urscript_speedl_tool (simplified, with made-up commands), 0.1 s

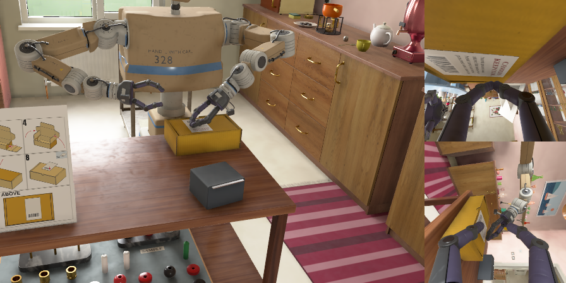R -154 553 1453, 100 8 1, 8 -99 -13, 40, tips 0 -28 146, 0 29 147. L -23 599 1337, -66 64 -38, 50 0 -87, 0, tips 0 3 144, 0 -7 146. Base. Camera 1497, 3 44 90, 100 -6 0

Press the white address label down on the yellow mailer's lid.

right: speedl(in_tool([0.004, 0.001, -0.001, 0.00, 0.00, 0.00]), a=5)
right: rq_move(174)
right: set_thumb([0.000, 0.000, 0.000])
right: set_index([0.000, 0.000, 0.000])
left: speedl(in_tool([0.004, -0.002, -0.002, 0.00, 0.00, 0.00]), a=5)
left: rq_move(255)
left: set_thumb([0.000, 0.090, 0.052])
left: set_index([0.000, -0.130, 0.091])
set_base([0.000, 0.000, 0.00])
